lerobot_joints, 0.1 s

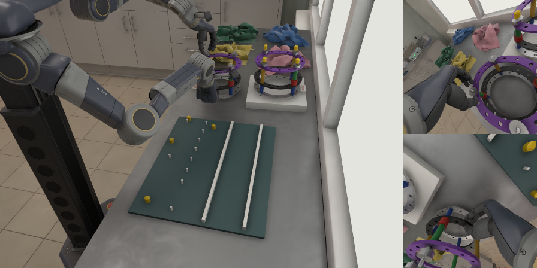R joints -4 53 -62 66 60 -63 152, 496 212 52, 12 94 -31, -4 -31 -95, 0, tips 15 39 124, 24 53 126, 6 53 126, -10 43 56, -22 42 51. L joints 69 89 -93 112 51 -92 98, 458 358 148, 1 0 -100, -59 -80 0, 35, tips 16 -22 125, 23 -72 126, 6 -72 126, -10 -40 66, -21 -40 59. Torso joints 659. Base. Camera 548 -823 641, -9 78 -62, 100 8 -4
{"right_j1.pos": -4.4, "right_j2.pos": 52.7, "right_j3.pos": -62.2, "right_j4.pos": 65.6, "right_j5.pos": 60.3, "right_j6.pos": -63.0, "right_j7.pos": 152.3, "right_grip.pos": 0, "right_thumb_x.pos": 15.1, "right_thumb_y.pos": 39.2, "right_thumb_z.pos": 123.6, "right_index_x.pos": 24.3, "right_index_y.pos": 53.4, "right_index_z.pos": 125.6, "right_middle_x.pos": 6.0, "right_middle_y.pos": 52.5, "right_middle_z.pos": 125.8, "right_ring_x.pos": -10.0, "right_ring_y.pos": 43.5, "right_ring_z.pos": 55.6, "right_little_x.pos": -22.0, "right_little_y.pos": 41.7, "right_little_z.pos": 50.6, "left_j1.pos": 68.6, "left_j2.pos": 88.8, "left_j3.pos": -93.4, "left_j4.pos": 112.2, "left_j5.pos": 50.6, "left_j6.pos": -91.8, "left_j7.pos": 97.7, "left_grip.pos": 37, "left_thumb_x.pos": 15.5, "left_thumb_y.pos": -21.9, "left_thumb_z.pos": 124.7, "left_index_x.pos": 23.3, "left_index_y.pos": -72.1, "left_index_z.pos": 125.7, "left_middle_x.pos": 6.0, "left_middle_y.pos": -72.0, "left_middle_z.pos": 125.5, "left_ring_x.pos": -9.8, "left_ring_y.pos": -40.4, "left_ring_z.pos": 65.7, "left_little_x.pos": -21.3, "left_little_y.pos": -39.5, "left_little_z.pos": 59.1, "t1.pos": 659.0, "forward.pos": 0.0, "left.pos": 0.0, "turn_left.pos": 0.0}

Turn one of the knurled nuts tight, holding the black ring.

{"right_j1.pos": -4.4, "right_j2.pos": 52.9, "right_j3.pos": -62.5, "right_j4.pos": 65.5, "right_j5.pos": 60.6, "right_j6.pos": -63.2, "right_j7.pos": 152.4, "right_grip.pos": 0, "right_thumb_x.pos": 16.9, "right_thumb_y.pos": 65.1, "right_thumb_z.pos": 112.0, "right_index_x.pos": 21.9, "right_index_y.pos": 44.4, "right_index_z.pos": 122.0, "right_middle_x.pos": 4.0, "right_middle_y.pos": 28.1, "right_middle_z.pos": 107.3, "right_ring_x.pos": -10.3, "right_ring_y.pos": 42.9, "right_ring_z.pos": 55.8, "right_little_x.pos": -21.7, "right_little_y.pos": 41.6, "right_little_z.pos": 50.5, "left_j1.pos": 57.9, "left_j2.pos": 91.2, "left_j3.pos": -95.0, "left_j4.pos": 103.1, "left_j5.pos": 59.1, "left_j6.pos": -105.4, "left_j7.pos": 121.6, "left_grip.pos": 36, "left_thumb_x.pos": 15.5, "left_thumb_y.pos": -21.6, "left_thumb_z.pos": 124.7, "left_index_x.pos": 23.3, "left_index_y.pos": -72.0, "left_index_z.pos": 125.7, "left_middle_x.pos": 6.0, "left_middle_y.pos": -72.5, "left_middle_z.pos": 125.5, "left_ring_x.pos": -9.8, "left_ring_y.pos": -40.6, "left_ring_z.pos": 64.9, "left_little_x.pos": -21.1, "left_little_y.pos": -39.5, "left_little_z.pos": 59.0, "t1.pos": 659.3, "forward.pos": 0.0, "left.pos": 0.0, "turn_left.pos": 0.0}
